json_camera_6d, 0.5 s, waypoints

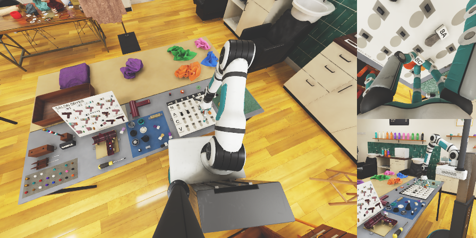R 221 -83 1063, -1 43 90, 96 -24 12, 23, tips 0 -14 148, 112 -36 129, 12 21 147, -10 18 146, -112 -37 129. Base. Camera 1799, 0 -43 -90
{"arm": {"position": [0.221, -0.083, 1.063], "rotation": [-0.272, -0.871, 0.409, 0.962, -0.242, 0.125], "gripper": 0.023, "thumb": [0.000, -0.014, 0.148], "index": [0.112, -0.036, 0.129], "middle": [0.012, 0.021, 0.147], "ring": [-0.010, 0.018, 0.146], "little": [-0.112, -0.037, 0.129]}, "base": [0.000, 0.000, 0.000]}

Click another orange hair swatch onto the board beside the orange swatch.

{"arm": {"position": [0.220, -0.073, 1.083], "rotation": [-0.257, -0.867, 0.428, 0.966, -0.233, 0.109], "gripper": 0.008, "thumb": [0.000, 0.011, 0.132], "index": [0.112, -0.037, 0.129], "middle": [0.002, 0.002, 0.136], "ring": [-0.002, 0.001, 0.136], "little": [-0.112, -0.037, 0.129]}, "base": [0.000, 0.000, 0.000]}
